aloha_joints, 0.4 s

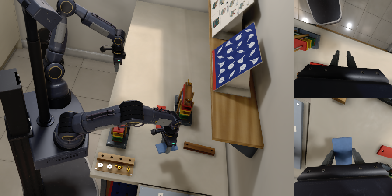R joints 20 44 11 84 -35 53 14, 531 -323 113, 0 0 -100, 9 100 0, 56. L joints 6 21 16 105 -29 62 10, 430 202 242, 0 0 -100, 26 96 0, 24. Torso joints 569. Base. Camera -122 -1137 1535, 35 59 -72, 91 -39 13
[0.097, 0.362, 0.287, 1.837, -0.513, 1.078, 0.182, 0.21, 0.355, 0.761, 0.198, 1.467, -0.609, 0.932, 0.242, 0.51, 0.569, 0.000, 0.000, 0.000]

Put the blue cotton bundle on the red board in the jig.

[0.097, 0.363, 0.287, 1.839, -0.514, 1.075, 0.183, 0.21, 0.301, 0.618, 0.303, 1.696, -0.666, 0.945, 0.153, 0.46, 0.570, 0.000, 0.000, 0.000]
